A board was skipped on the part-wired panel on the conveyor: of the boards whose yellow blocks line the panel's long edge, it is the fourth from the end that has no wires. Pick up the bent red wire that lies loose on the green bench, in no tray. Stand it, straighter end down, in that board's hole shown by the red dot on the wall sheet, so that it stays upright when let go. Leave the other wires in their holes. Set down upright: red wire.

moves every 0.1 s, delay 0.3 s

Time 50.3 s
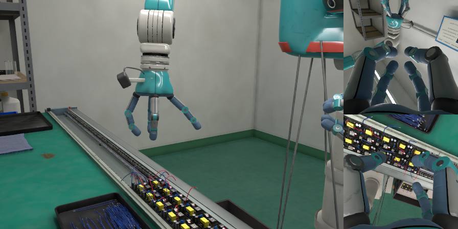C513 R493547410495599490488509599059t500464623i530500623m500536623r403500607e508452472 L567532372409498542471576442018t500517623i517500623m500485623r483500623e686524364

done
